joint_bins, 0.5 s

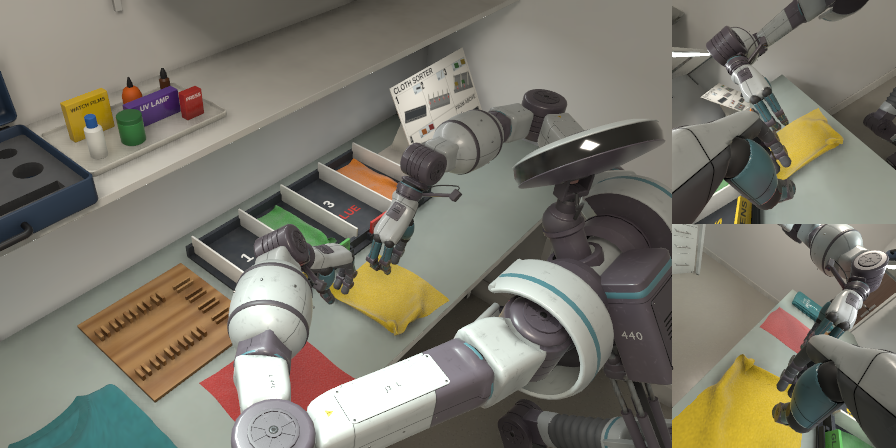R joints 124 42 -87 128 93 -55 -6, 517 51 110, 3 1 -100, -3 100 1, 20, tips 21 38 153, 30 78 155, 6 78 155. L joints 134 77 -100 126 124 -56 -50, 536 221 117, 0 -13 -99, -3 99 -13, 20, tips 21 -38 153, 30 -78 154, 6 -78 154. Torso joints 310. Base. Camera -143 965 1131, 53 -57 -63, -72 -69 2

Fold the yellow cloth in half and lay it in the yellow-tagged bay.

126 126 125 149 111 132 156 43 128 128 128 128 128 128 128 128 128 131 101 122 108 123 132 133 43 128 128 128 128 128 128 128 128 128 128 128 128 128
